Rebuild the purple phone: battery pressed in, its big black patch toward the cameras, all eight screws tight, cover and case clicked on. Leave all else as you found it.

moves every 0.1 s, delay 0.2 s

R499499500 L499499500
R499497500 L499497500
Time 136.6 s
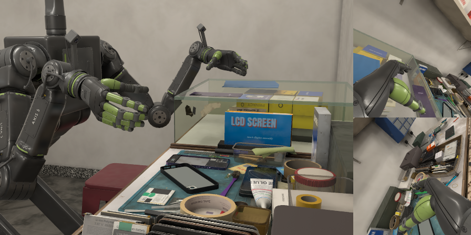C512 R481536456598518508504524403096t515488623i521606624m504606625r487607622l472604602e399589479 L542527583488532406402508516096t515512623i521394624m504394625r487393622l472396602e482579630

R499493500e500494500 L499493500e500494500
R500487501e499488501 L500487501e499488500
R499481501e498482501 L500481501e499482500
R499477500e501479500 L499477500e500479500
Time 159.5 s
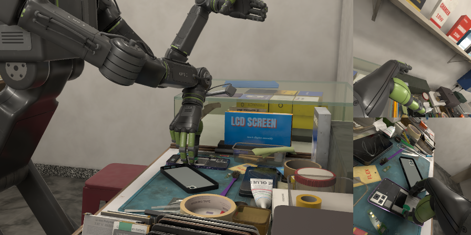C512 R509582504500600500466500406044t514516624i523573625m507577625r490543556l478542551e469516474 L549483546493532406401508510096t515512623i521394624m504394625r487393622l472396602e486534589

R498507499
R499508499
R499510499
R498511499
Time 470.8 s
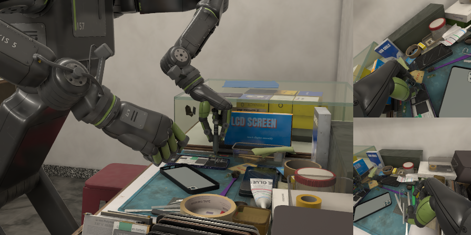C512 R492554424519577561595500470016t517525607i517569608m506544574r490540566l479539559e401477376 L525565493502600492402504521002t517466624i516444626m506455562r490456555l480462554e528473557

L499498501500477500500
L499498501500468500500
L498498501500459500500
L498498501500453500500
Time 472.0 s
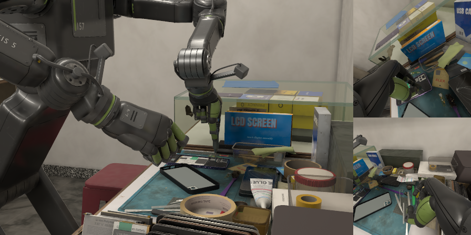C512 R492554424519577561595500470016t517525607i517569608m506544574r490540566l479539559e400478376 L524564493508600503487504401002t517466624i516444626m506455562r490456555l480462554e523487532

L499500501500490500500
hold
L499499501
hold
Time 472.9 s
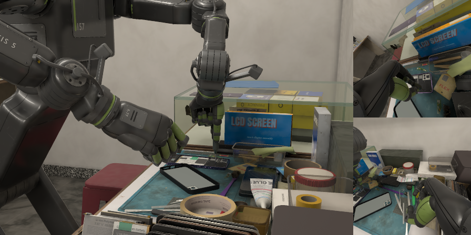C512 R492554424519577561595500470016t517525607i517569608m506544574r490540566l479539559e400478376 L524565493507600505512504401002t517466624i516444626m506455562r490456555l480462554e522488532

L499501501
L499501501
hold
L500501501
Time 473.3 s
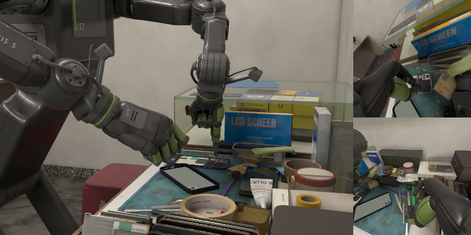C512 R492554424519577561595500470016t517525607i517569608m506544574r490540566l479539559e400478376 L524566493507600505512504401002t517466624i516444626m506455562r490456555l480462554e522489531

hold
hold
hold
hold
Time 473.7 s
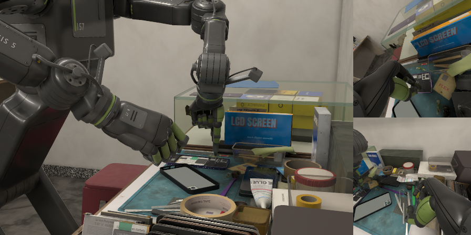C512 R492554424519577561595500470016t517525607i517569608m506544574r490540566l479539559e400478376 L524566493507600505512504401002t517466624i516444626m506455562r490456555l480462554e522489531

L499501501500506500500
L499502502500512500500
L499502502499516500500
L499502502499518500500
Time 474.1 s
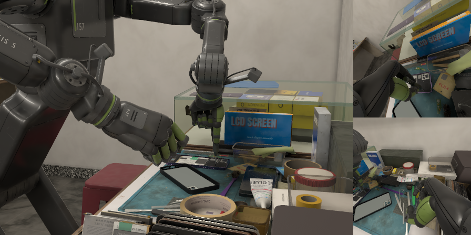C512 R492554424519577561595500470016t517525607i517569608m506544574r490540566l479539559e401478376 L524566493508600505503504400002t517466624i516444626m506455562r490456555l480462554e522489531

L500501502500520500500
L500501502500520500500
L500502502500520500500
L500502502500520500500
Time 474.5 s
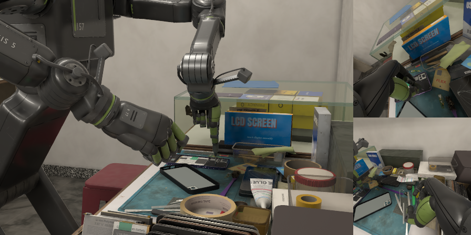C512 R492554424519577561595500470016t517525607i517569608m506544574r490540566l479539559e401478376 L524566493509600502479504402002t517466624i516444626m506455562r490456555l480462554e523486532

L500501503500519500500
L499501503500519500500
L499501502500518500500
L500501501501514500500
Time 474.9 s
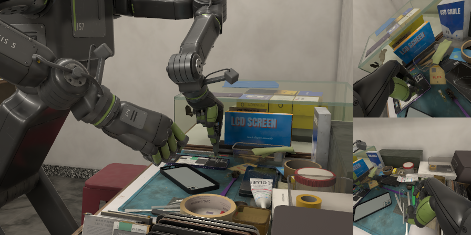C512 R492554424519577561595500470016t517525607i517569608m506544574r490540566l479539559e401478376 L524567493509600499453504412002t517466624i516444626m506455562r490456555l480462554e524483533

L500501501501508500500
hold
L499501502
hold
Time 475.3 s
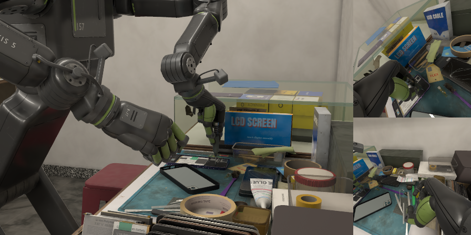C512 R492554424519577561595500470016t517525607i517569608m506544574r490540566l479539559e401478376 L524567493509600499438504421002t517466624i516444626m506455562r490456555l480462554e524481534

hold
hold
L499499502
L499497502
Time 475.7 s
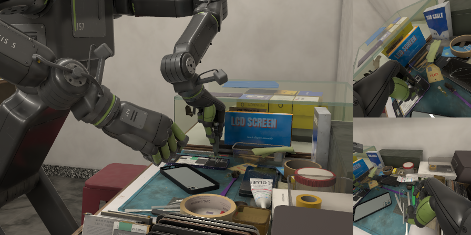C512 R492554424519577561595500470016t517525607i517569608m506544574r490540566l479539559e401478376 L524567493509600499438504421002t517466624i516444626m506455562r490456555l480462554e524481534

L500494501
L500492501
L500494501499499500500
L500496501499497500500
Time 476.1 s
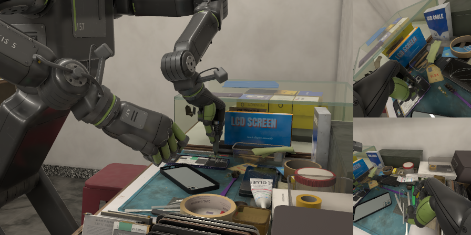C512 R492554424519577561595500470016t517525607i517569608m506544574r490540566l479539559e400478376 L524565493509600499438505421002t517466624i516444626m506455562r490456555l480462554e524480534

L500497501500496500500
L499498501500497500500
L498500501500497500500
L499501501500496500500
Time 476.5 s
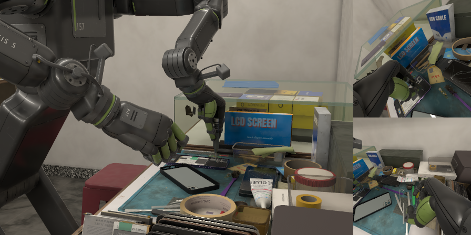C512 R492554424519577561595500470016t517525607i517569608m506544574r490540566l479539559e400478376 L524564493509600499442504419002t517466624i516444626m506455562r490456555l480462554e524479535

L499501501500496500500
L499501501500497500500
hold
hold
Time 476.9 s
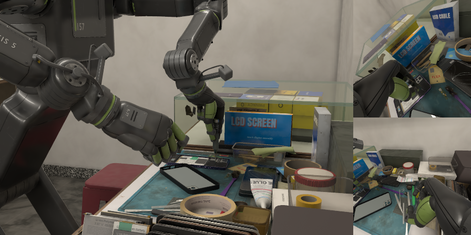C512 R492554424519577561595500470016t517525607i517569608m506544574r490540566l479539559e400478376 L524565493509600499446504416002t517466624i516444626m506455562r490456555l480462554e524481534

hold
L500499500500492500500
L501498500500483500500
L501498499500475500500
L502498499500467500500
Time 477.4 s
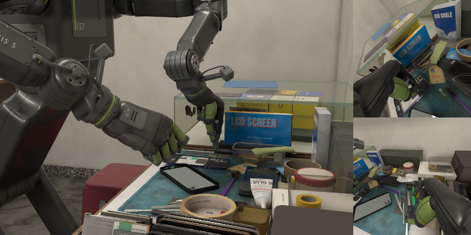C512 R492554424519577561595500470016t517525607i517569608m506544574r490540566l479539559e400478376 L524565493509600500450504413002t517466624i516444626m506455562r490456555l480462554e524481534

L502498499499457500500
L503498499499449500500
L503499498500446500500
L504499498500446500500
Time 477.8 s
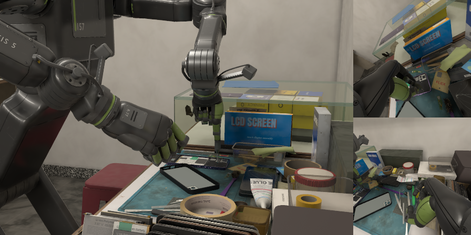C512 R492554424519577561595500470016t517525607i517569608m506544574r490540566l479539559e400478376 L525564492507600504507504400002t517466624i516444626m506455562r490456555l480462554e522488532

L504499498500446500500
L505499499500446500500
L505500499500446499500
L505501499500448499500
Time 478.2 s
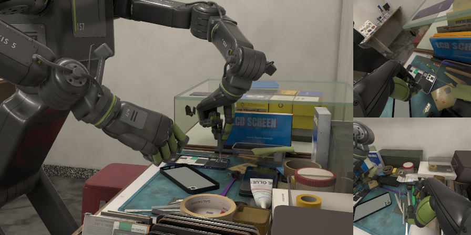C512 R492554424519577561595500470016t517525607i517569608m506544574r490540566l479539559e400478376 L527564491502600508570504429002t517466624i516444626m506455562r490456555l480462554e522493533

L504500499499454500500
L503500500499461500500
L502500501500470499500
L501499501500479500500
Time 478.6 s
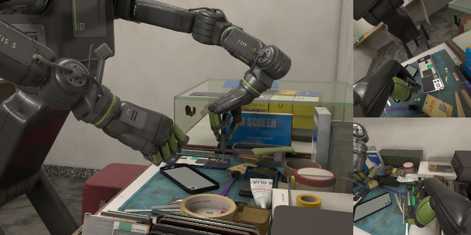C512 R492554424519577561595500470016t517525607i517569608m506544574r490540566l479539559e400478376 L529564489495600508600505505002t517466624i516444626m506455562r490456555l480462554e524497548

L500499501499489500500
hold
hold
L499501501
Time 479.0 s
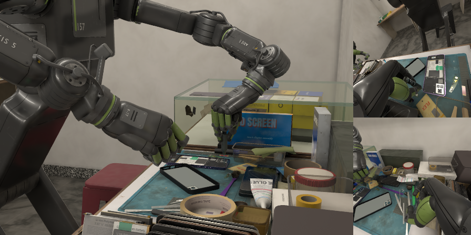C512 R492554424519577561595500470016t517525607i517569608m506544574r490540566l479539559e400478376 L529565489493600506595504531002t517466624i516444626m506455562r490456555l480462554e525498554

L499503501
L499503501
L500502501
L500501501
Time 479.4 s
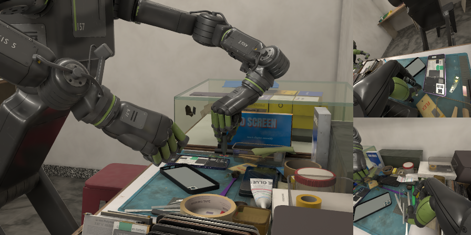C512 R492554424519577561595500470016t517525607i517569608m506544574r490540566l479539559e400478376 L529565489494600506595504531002t517466624i516444626m506455562r490456555l480462554e525498554

L499502501
hold
hold
L500502502
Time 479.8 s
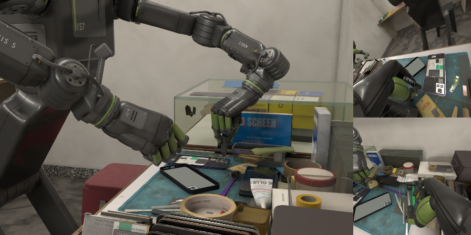C512 R492554424519577561595500470016t517525607i517569608m506544574r490540566l479539559e400478376 L529566489494600506595504530002t517466624i516444626m506455562r490456555l480462554e525499553

hold
hold
L499499502
L499497502
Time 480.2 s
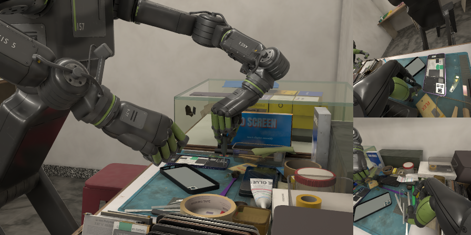C512 R492554424519577561595500470016t517525607i517569608m506544574r490540566l479539559e400478376 L529566489494600506595504530002t517466624i516444626m506455562r490456555l480462554e525499553

L500497502
hold
L500499501
L499500501
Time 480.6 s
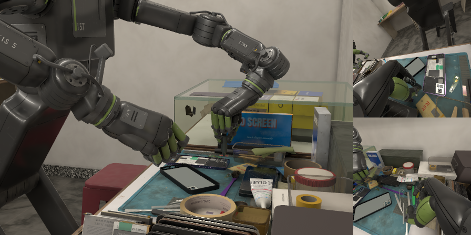C512 R492554424519577561595500470016t517525607i517569608m506544574r490540566l479539559e400478376 L529566489494600506595504530002t517466624i516444626m506455562r490456555l480462554e525498554

L499501501
L499501501
L500501501
hold
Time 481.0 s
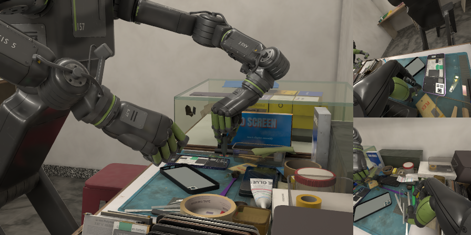C512 R492554424519577561595500470016t517525607i517569608m506544574r490540566l479539559e400478376 L529566489494600506595504530002t517466624i516444626m506455562r490456555l480462554e525499554

L499502502
hold
hold
hold
L499501502500506500500
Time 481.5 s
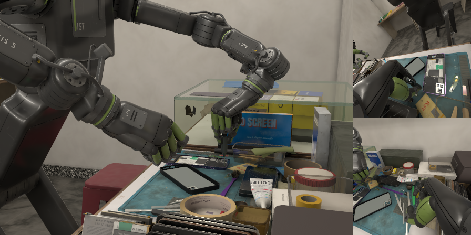C512 R492554424519577561595500470016t517525607i517569608m506544574r490540566l479539559e400478376 L529566489494600506595504530002t517466624i516444626m506455562r490456555l480462554e525499554

L499501502500513500500
L499502501501519500500
L499501501501522500500
L498501502500522500500
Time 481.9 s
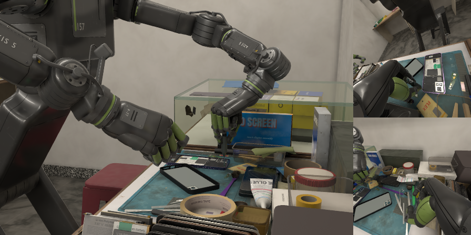C512 R492554424519577561595500470016t517525607i517569608m506544574r490540566l479539559e400478376 L529566489495600507599504514002t517466624i516444626m506455562r490456555l480462554e524498548

L498501503500522500500
L498501503500523500500
L498501502500523500500
L499501502500523500500
